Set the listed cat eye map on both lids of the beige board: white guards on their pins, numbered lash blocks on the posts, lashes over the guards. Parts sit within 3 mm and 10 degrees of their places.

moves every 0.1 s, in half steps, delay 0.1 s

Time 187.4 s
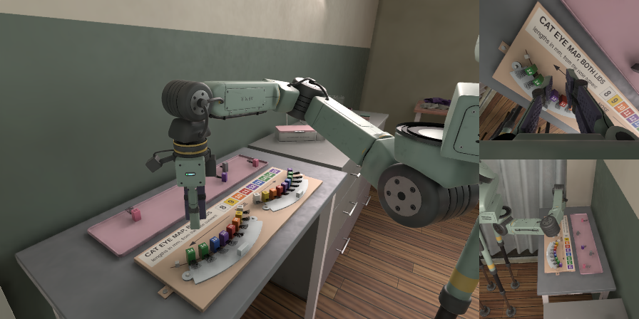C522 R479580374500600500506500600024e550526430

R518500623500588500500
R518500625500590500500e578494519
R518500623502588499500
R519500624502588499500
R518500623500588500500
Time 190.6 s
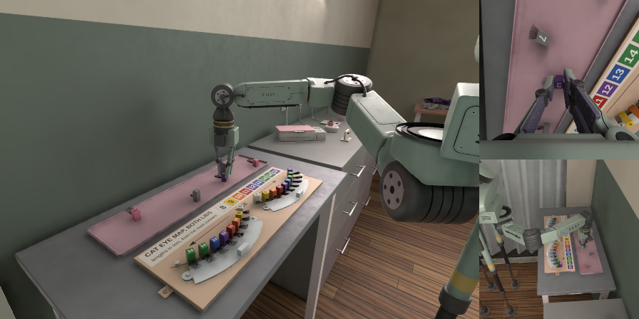C522 R489589446500600500596500472015e579525436

hold
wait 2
R500498500
R500482500
R502464499e502488496
R501448494500496500500e501484494
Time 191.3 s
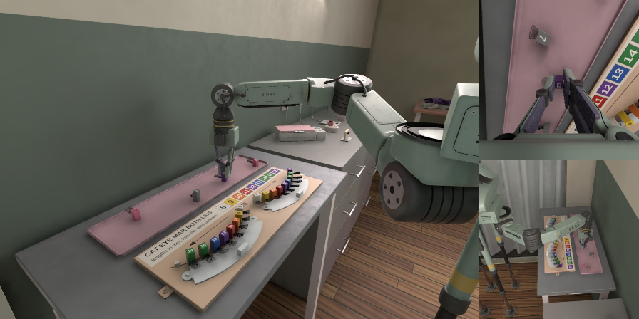C522 R489587446500600500596500472014e579524436

R497446487500490500500
R492454465500476500500
R487468441500462500500
R481482407500440500500
R476494383500424500500
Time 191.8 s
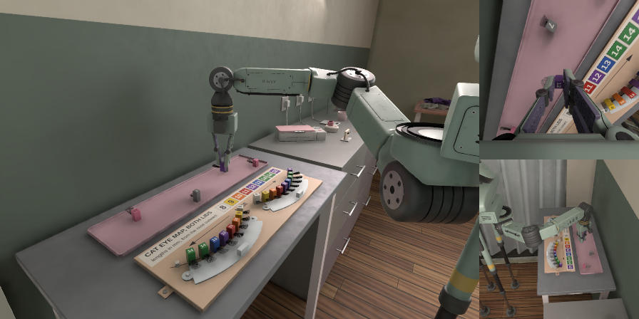C522 R488576437500600500600500492014e577520434

R474500374499418498500
R473500369499416498500
R473500369499416498500
R473500369498416501500
R474500374498416501500
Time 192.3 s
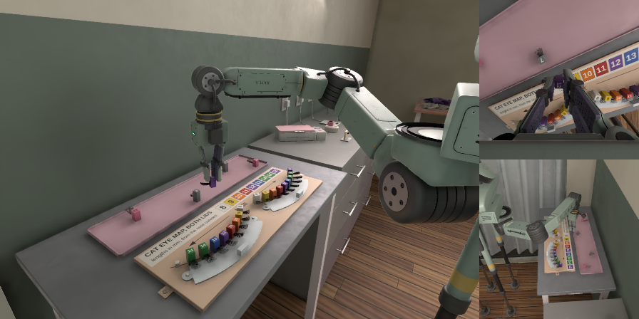C522 R481575404500600501579499561014e564521433

R475500375498418501500e423518485
R474500374499418498500
R473502369499416498500
R471500371500416500500
R474502377498418501500
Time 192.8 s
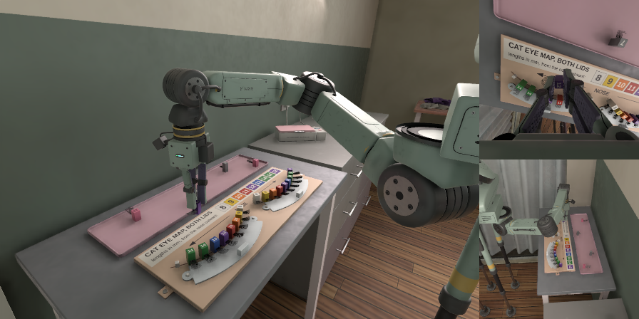C522 R475575372501600501517499599014e542524426

R478508394498430501500
R484516417498446501500
R488524445498464501500
R495528468499478498500
R498528488
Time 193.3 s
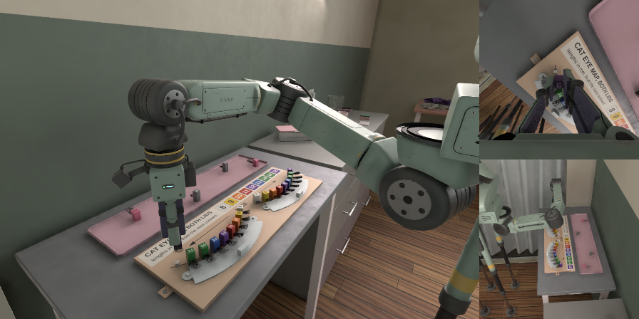C522 R470579350500600500468500595014e528528418

R500522497498498501500
R500512500
hold
hold
hold
R498502501
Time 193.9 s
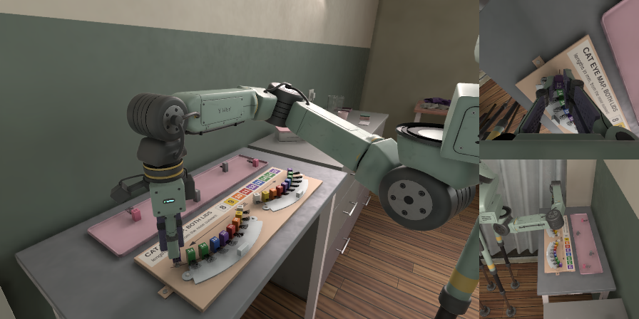C522 R470583349500600500465500594014e528529418

R498506501
R498510501
R498512501
R500512500
R500512500
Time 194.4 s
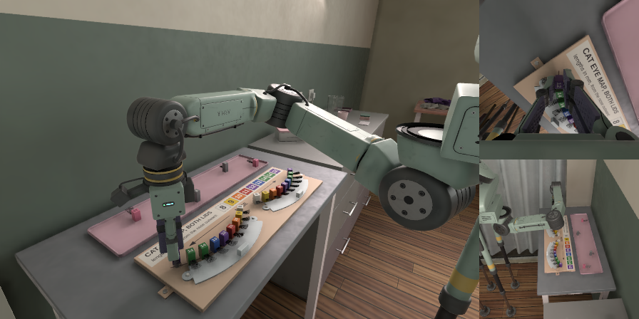C522 R470585349500600500465500594014e528530418

R500512500
R500516500
R500512500
hold
hold
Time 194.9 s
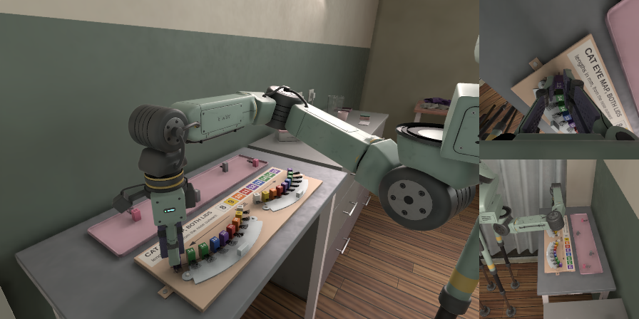C522 R470587349500600500465500594014e528531419

R500502500500500500511
hold
hold
hold
hold
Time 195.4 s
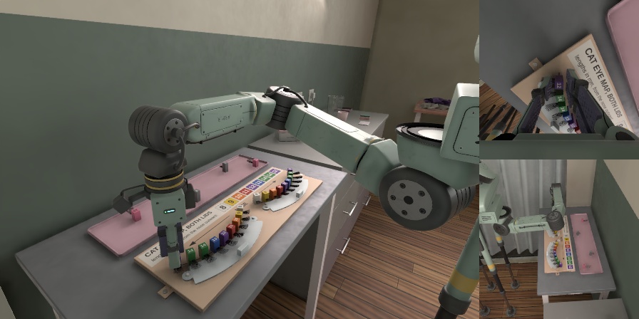C522 R470588349500600500465500594025e528531419

hold
R500492500
R500480500
R500462500
R500446500
R502432499
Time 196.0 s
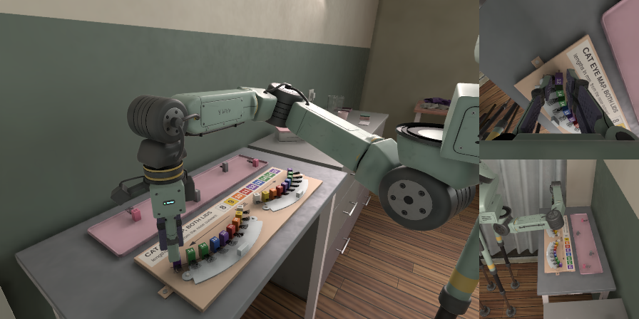C522 R470581349500600500465500594025e528528418

R506422495
R509424492e500470487
R511432491
R511448491
R508462494
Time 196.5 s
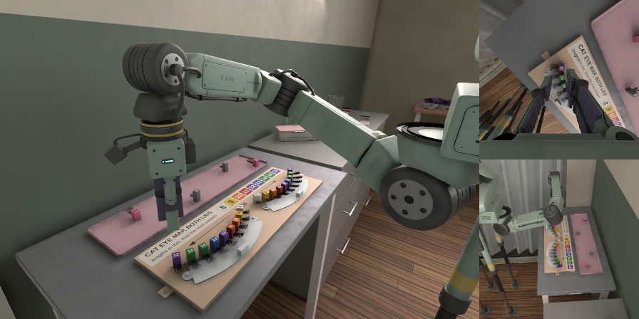C522 R472563347500600500465500594026e529520415

R505478496
hold
R502498499
hold
R500500500
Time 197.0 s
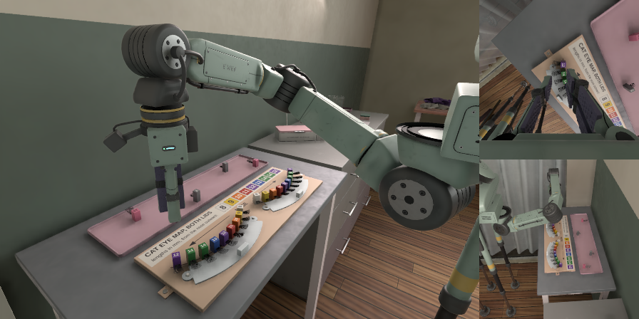C522 R473560347500600500465500594025e529519415

hold
hold
hold
hold
hold
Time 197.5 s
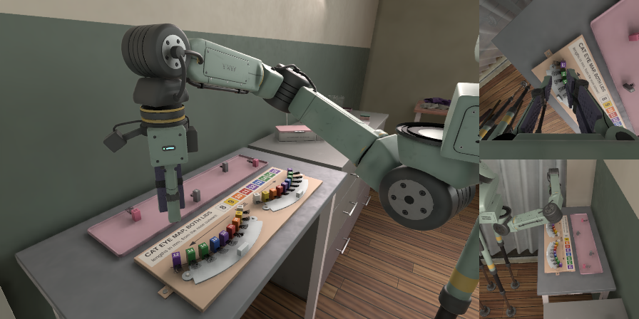C522 R473560347500600500465500594025e529519415

done
